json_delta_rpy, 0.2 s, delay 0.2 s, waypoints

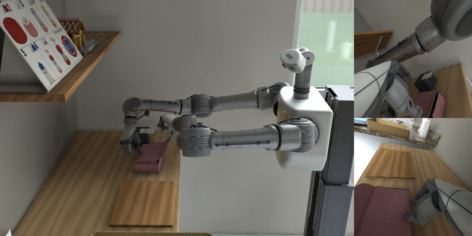R 773 -104 903, -34 -3 -94, 40 90 -17, 7, tips 16 34 134, 16 68 135, 7 47 80, -11 43 71. L 637 -143 1005, 35 -40 -85, -55 64 -53, 49, tips 11 -6 134, 16 -96 135, 7 -47 80, -10 -44 71. Base. Camera 402 1596 1784, 10 -92 -37, -99 -10 -1

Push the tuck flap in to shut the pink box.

{"right": {"position": {"x": 1.9, "y": -3.4, "z": 2.5}, "rotation": {"roll": 0.0, "pitch": -2.3, "yaw": -1.5}, "grip": 0.08, "thumb": {"thumb_x": 0.1, "thumb_y": -1.2, "thumb_z": -0.1}, "index": {"index_x": -0.6, "index_y": -0.2, "index_z": -0.1}, "middle": {"middle_x": -0.1, "middle_y": 0.1, "middle_z": -0.4}, "ring": {"ring_x": 0.0, "ring_y": 0.0, "ring_z": -0.5}}, "left": {"position": {"x": 10.7, "y": -0.1, "z": -2.5}, "rotation": {"roll": 0.0, "pitch": 0.3, "yaw": 0.0}, "grip": 0.48, "thumb": {"thumb_x": -0.3, "thumb_y": 0.2, "thumb_z": -0.3}, "index": {"index_x": 0.1, "index_y": 0.2, "index_z": 0.0}, "middle": {"middle_x": 0.0, "middle_y": 0.0, "middle_z": 0.1}, "ring": {"ring_x": 0.0, "ring_y": 0.0, "ring_z": -0.2}}, "base": {"forward": -0.8, "left": 0.5, "turn_left": 0.0}}
